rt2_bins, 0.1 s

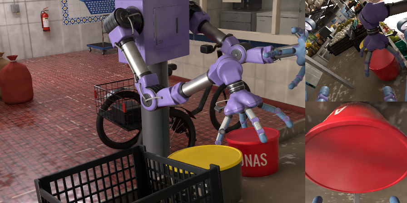R 739 -290 947, 45 -4 -89, 65 69 30, 195, tips 0 -129 165, 129 0 166, 0 129 166, -129 0 166. L 739 -15 1186, -7 -100 -7, -100 6 2, 195, tips 0 110 179, 110 0 179, 0 -110 179, -110 0 179. Camera 1325 -1439 1488, -65 70 -30, 74 67 -4

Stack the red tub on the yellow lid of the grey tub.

0 129 128 125 128 128 128 0 128 128 128 128 128 128 128 128 128 128 128 128 128 128 128 128 128 128 0 128 128 128 128 128 128 128 128 128 128 128 128
